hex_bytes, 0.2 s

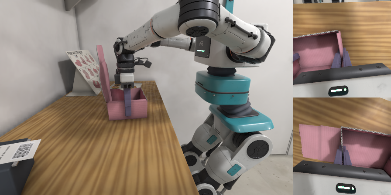R -111 275 841, 1 100 2, 15 2 -99, 3. L -79 261 627, 0 100 0, 15 0 -99, 8. Base. Camera 290, 0 30 95, 100 1 0

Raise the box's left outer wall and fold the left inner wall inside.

800800800800800800FFC800800800800800800F4F800800800
